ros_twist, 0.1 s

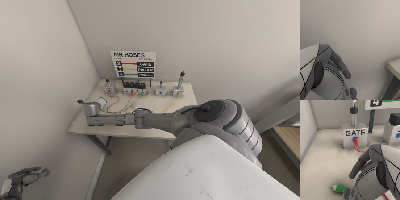R 798 -78 831, 54 23 -81, 39 -92 0, 12, tips 16 31 122, 18 71 124, 7 47 80, -11 44 72. L 504 274 910, 37 -44 -82, -77 -64 0, 10, tips 17 -32 122, 18 -70 124, 7 -47 80, -11 -44 71. Base. Head -41 47. Camera 114 -51 1475, 51 -45 -74, -66 -75 0

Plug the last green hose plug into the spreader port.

right_twist: {linear: {x: 0.048, y: 0.023, z: -0.061}, angular: {x: 0.00, y: 0.00, z: 0.00}}
right_gripper: {position: 0.012}
right_thumb: {thumb_x: 0.000, thumb_y: 0.000, thumb_z: 0.000}
right_index: {index_x: 0.000, index_y: 0.000, index_z: 0.000}
right_middle: {middle_x: 0.000, middle_y: 0.000, middle_z: 0.000}
right_ring: {ring_x: 0.000, ring_y: 0.000, ring_z: 0.000}
left_twist: {linear: {x: 0.000, y: 0.000, z: 0.000}, angular: {x: 0.00, y: 0.00, z: 0.00}}
left_gripper: {position: 0.011}
left_thumb: {thumb_x: 0.000, thumb_y: 0.000, thumb_z: 0.000}
left_index: {index_x: 0.000, index_y: 0.000, index_z: 0.000}
left_middle: {middle_x: 0.000, middle_y: 0.000, middle_z: 0.000}
left_ring: {ring_x: 0.000, ring_y: 0.000, ring_z: 0.000}
cmd_vel: {linear: {x: 0.000, y: 0.000}, angular: {z: 0.00}}
head: {pan: 0.00, tilt: 0.00}
